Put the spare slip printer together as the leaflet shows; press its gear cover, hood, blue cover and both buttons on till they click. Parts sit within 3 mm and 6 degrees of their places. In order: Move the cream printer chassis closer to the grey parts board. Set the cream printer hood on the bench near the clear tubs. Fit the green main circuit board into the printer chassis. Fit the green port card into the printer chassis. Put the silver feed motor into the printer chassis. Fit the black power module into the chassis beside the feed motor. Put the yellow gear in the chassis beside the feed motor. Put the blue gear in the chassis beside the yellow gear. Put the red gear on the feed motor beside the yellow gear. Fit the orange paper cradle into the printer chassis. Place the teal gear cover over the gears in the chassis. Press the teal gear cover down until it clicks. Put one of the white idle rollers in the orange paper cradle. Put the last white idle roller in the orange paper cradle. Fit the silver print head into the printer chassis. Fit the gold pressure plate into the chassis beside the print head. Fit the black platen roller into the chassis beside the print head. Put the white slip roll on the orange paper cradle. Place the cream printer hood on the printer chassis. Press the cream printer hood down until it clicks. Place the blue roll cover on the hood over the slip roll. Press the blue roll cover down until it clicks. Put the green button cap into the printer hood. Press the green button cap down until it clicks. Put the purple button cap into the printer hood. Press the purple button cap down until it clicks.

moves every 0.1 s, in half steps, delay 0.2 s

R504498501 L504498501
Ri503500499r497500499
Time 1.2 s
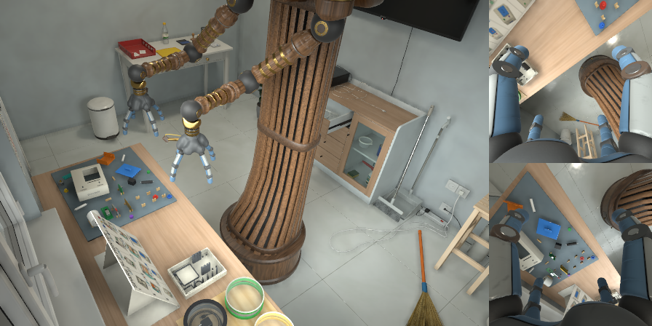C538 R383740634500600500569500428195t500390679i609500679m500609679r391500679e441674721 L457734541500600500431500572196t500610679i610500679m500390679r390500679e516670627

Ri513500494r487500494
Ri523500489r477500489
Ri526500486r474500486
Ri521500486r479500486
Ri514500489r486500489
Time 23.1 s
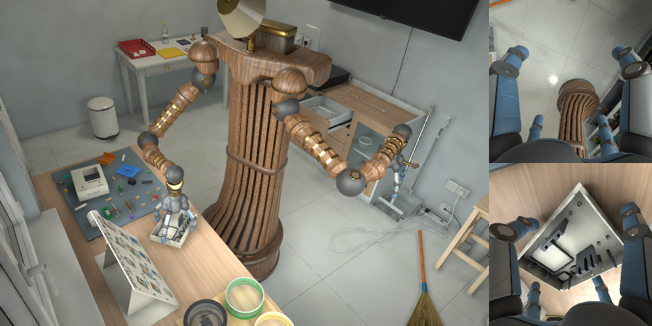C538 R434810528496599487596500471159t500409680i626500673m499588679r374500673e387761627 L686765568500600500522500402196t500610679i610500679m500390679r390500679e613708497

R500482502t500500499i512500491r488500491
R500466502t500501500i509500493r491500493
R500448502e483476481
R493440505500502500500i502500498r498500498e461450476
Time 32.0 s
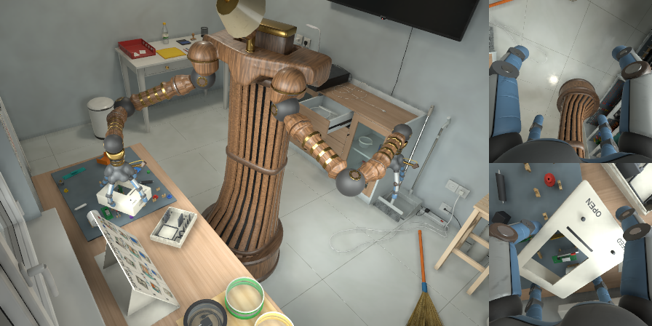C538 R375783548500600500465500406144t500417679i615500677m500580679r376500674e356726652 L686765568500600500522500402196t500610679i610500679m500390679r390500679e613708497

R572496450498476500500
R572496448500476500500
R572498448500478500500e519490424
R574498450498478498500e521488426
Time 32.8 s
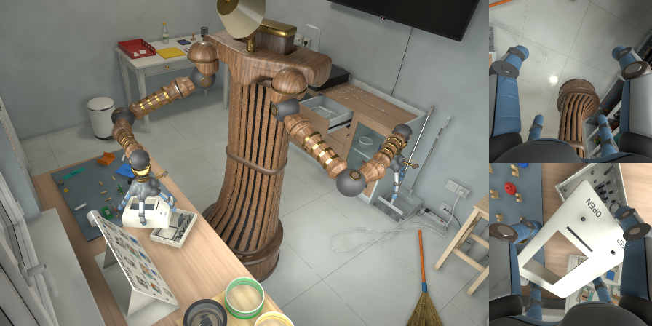C538 R408783524501600500502500400144t500417679i615500677m500580679r376500674e363723620 L686765568500600500522500402196t500610679i610500679m500390679r390500679e613708497

R574498450498476500500e539484425
R572498450498476500500e543486427
R572498450498478500500e547488428
R574496448498478500500e551488431
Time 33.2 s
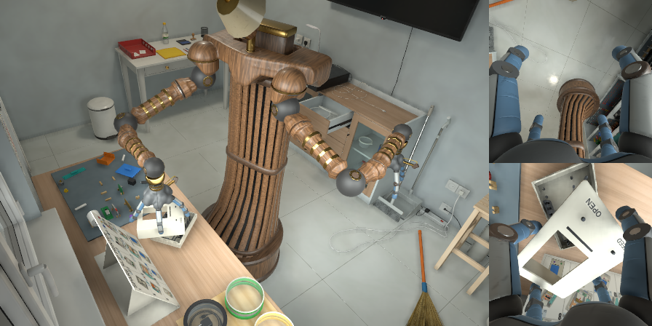C538 R424783512500600501521501402144t500417679i615500677m500580679r376500674e371720604 L686765568500600500522500402196t500610679i610500679m500390679r390500679e613708497

R574496448498476498500e557488429
R572496450498476498500e558486434
R572498450498476500500e562486436
R572500450498476500500e566488439
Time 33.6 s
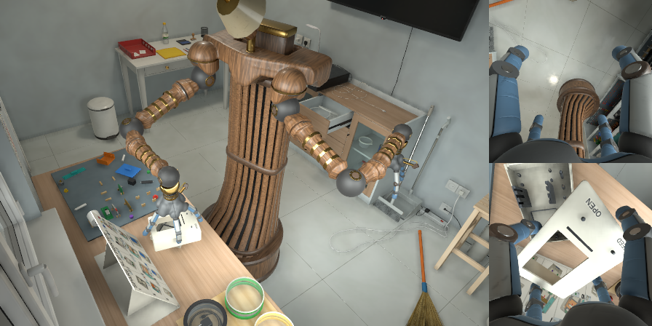C538 R443783498501600501540501408144t500417679i615500677m500580679r376500674e385717585 L686765568500600500522500402196t500610679i610500679m500390679r390500679e613708497

R572504450498478500500e569490441
R572510452498478500500e575490442
R570516452498478500500e578494449
R568524451496478499500e584508454
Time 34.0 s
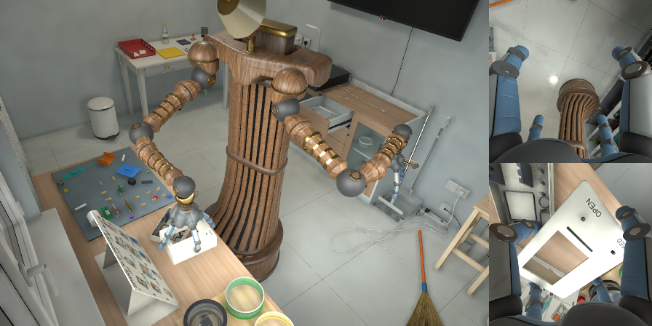C538 R457784487501600502554501416144t500417679i615500677m500580679r376500674e396715575 L686765568500600500522500402196t500610679i610500679m500390679r390500679e613708497

R563538459496480499500e580518463
R554548465498482500500
R536554475498488500500
R520552485496494499500
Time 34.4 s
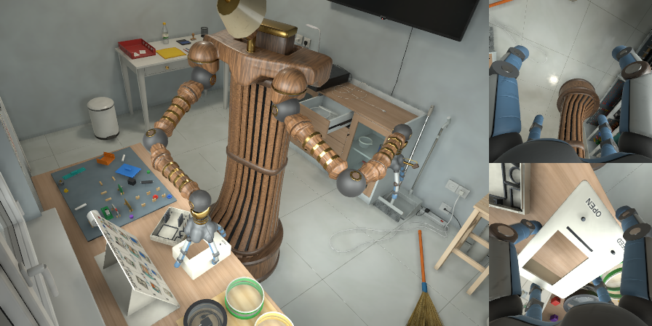C538 R472792476501600502568501426144t500417679i615500677m500580679r376500674e413715565 L686765568500600500522500402196t500610679i610500679m500390679r390500679e613708497

R509542495496496499500m501479499
R502530500
R499520504
R499512504
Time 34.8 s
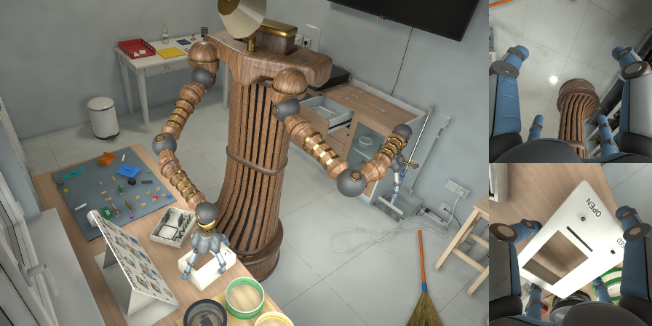C538 R477803473501600501572500430144t500417679i615500677m500580679r376500674e423720562 L686765568500600500522500402196t500610679i610500679m500390679r390500679e613708497

R500506502
hold
hold
hold
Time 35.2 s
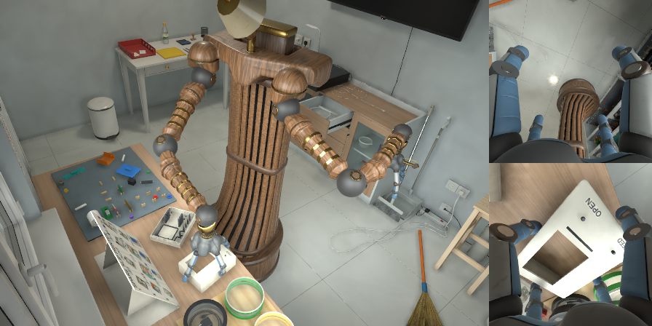C538 R477806473501600500572500430144t500417679i615500677m501580679r376500674e424722563 L686765568500600500522500402196t500610679i610500679m500390679r390500679e613708497

hold
R499500504502500502500t500511500m500485500r496500497
Rt500504500m500495500r498500499
Rt500499500m500501500r499500500
Rt500499500m500501500
Rt500499500m500502500
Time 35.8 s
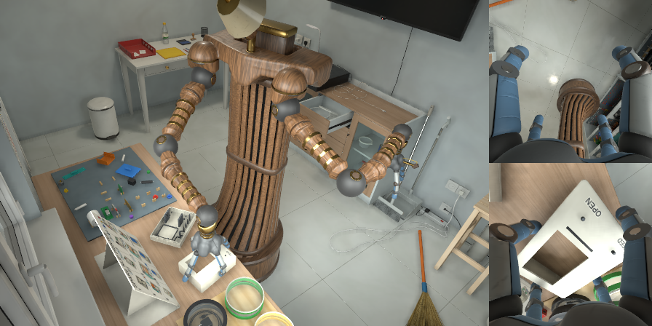C538 R477806473500600501572500430145t500416679i615500677m501581679r377500675e424721562 L686765568500600500522500402196t500610679i610500679m500390679r390500679e613708497

Rt500498500m500502500r501500500
Rt500495501i506500497m500505500r496500498
Ri507500497m500505500
Rt500494500i515500492m500509500r486500491
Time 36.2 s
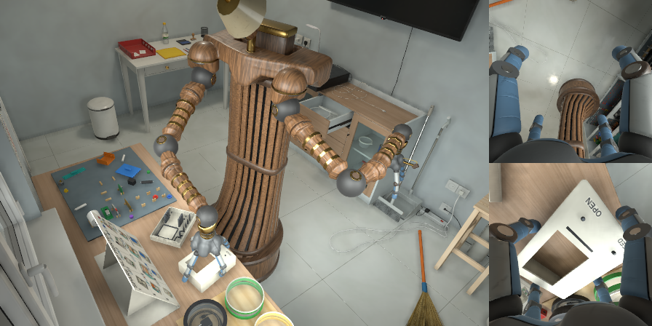C538 R477806473500600501572501430150t500414679i615500677m501583679r377500674e425721562 L686765568500600500522500402196t500610679i610500679m500390679r390500679e613708497

Rt500495499i517500490m499507500r485500489
R500496502t500497499i516500489
R500488502i513500490r491500492
R500476502t500502500i510500493r495500496
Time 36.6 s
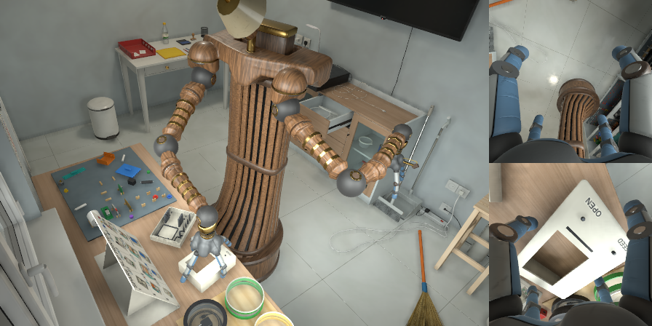C538 R477806473500600501572501430165t500407680i629500670m501592679r365500667e425721562 L686765568500600500522500402196t500610679i610500679m500390679r390500679e613708497

R497462504t500501500i506500496r495500496e495478495
R493456509i504500497
R476466527r496500496
R457480546t500502500m500498500
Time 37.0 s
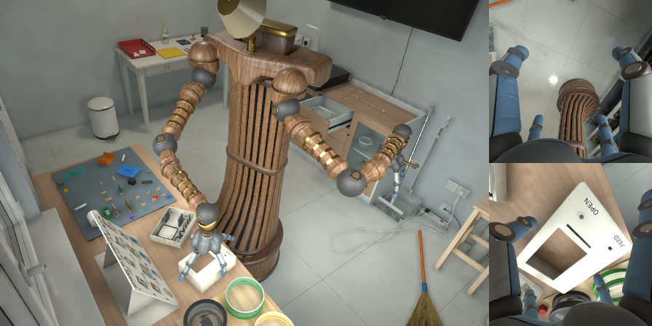C538 R477801473500600501572501430166t500407679i645500659m500593679r358500662e423719562 L686765568500600500522500402196t500610679i610500679m500390679r390500679e613708497

R432490567t500508500m500492500r498500498e414514546
R417496581t500511500m500488500e403516559
R411500584t500510500m500488500e405518567
R409500584m500488500e413516572
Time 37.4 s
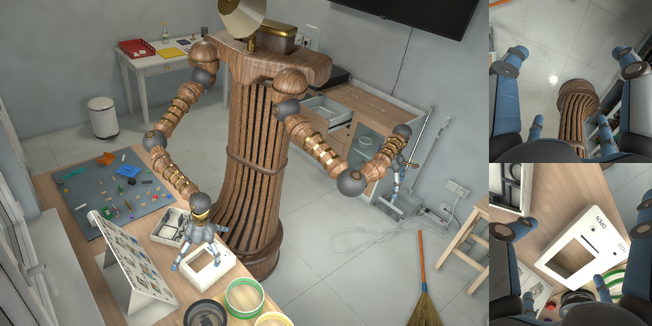C538 R467796482500600500572500430161t500410679i645500658m500590679r355500658e408720569 L686765568499600500522500402196t500610679i610500679m500390679r390500679e613708497

R407500581t500504500m500488500e418514575
R408500577502502500500t500504500m500488500e424512578
R409500572502510500500t500507500m500488500e434510575
R412500564502522498500t500508500m500488500e445510573
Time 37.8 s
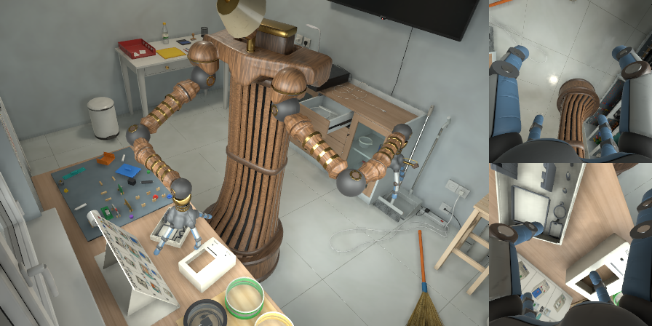C538 R447796500500600500572500430136t500420679i645500658m500575679r354500657e387723586 L686765568499600500522500402196t500610679i610500679m500390679r390500679e613708497

R421500553502546498500t500508500m500488500
R433500545502568500500t500510500m500488500
R435500541502578500500t500511500m500488500
R434500539502580500500t500512500m500488500e482526552
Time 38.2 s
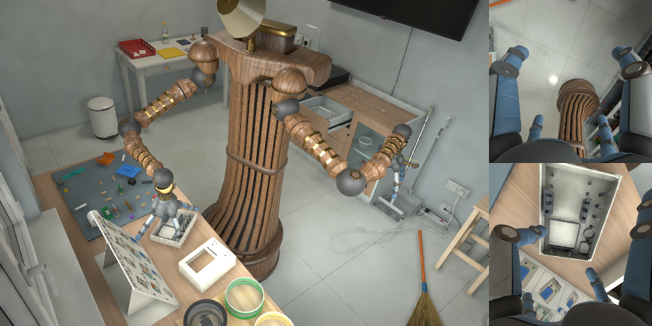C538 R428796514501600499556499417112t500429679i645500658m500561679r354500657e374727604 L686765568499600500522500402196t500610679i610500679m500390679r390500679e613708497

R432500539502580500500t500512500m500488500e485522550
R432498537502580502500t500513500m500488500e490526551
R430498536502580502500t500513500m500487500e495528550
R428500534500580500500t500513500m500487500e495528548
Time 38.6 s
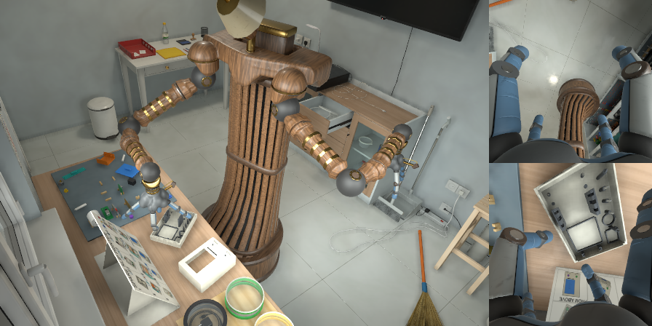C538 R414796523501600500498500400084t500443679i645500658m500546679r354500657e369734618 L686765568499600500522500402196t500610679i610500679m500390679r390500679e613708497

R429500532500580500500t500513500m500494500e497528546
R427498530500580502500t500513499m500494499e498520540
R425498529500580502500t500503499m500495499e485494536
R425498527500580500500t500504497i499500501m500489496r504500503e485492534
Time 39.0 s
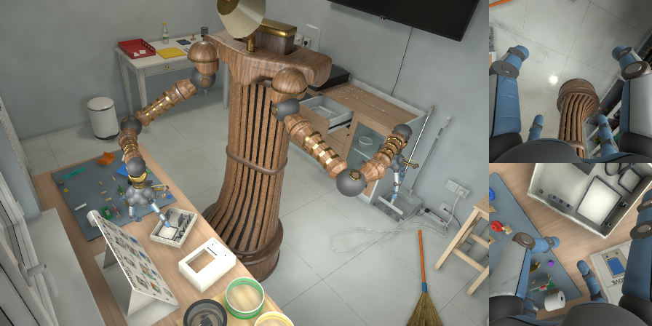C538 R398796530501600500439500421053t500460679i645500658m500533679r354500657e368740630 L686765568499600500522500402196t500610679i610500679m500390679r390500679e613708497

R425498527500580500500t500504500i501500499m500499500r500500501e498510530
R425500527500580500500t500504499i500500499m500497498r501500501e502514529
R424500525500580500500t500507498i497500503m500493497r505500504e488492527
R420500525502580502500t500501501i501501498m500503502r499500499e489488523
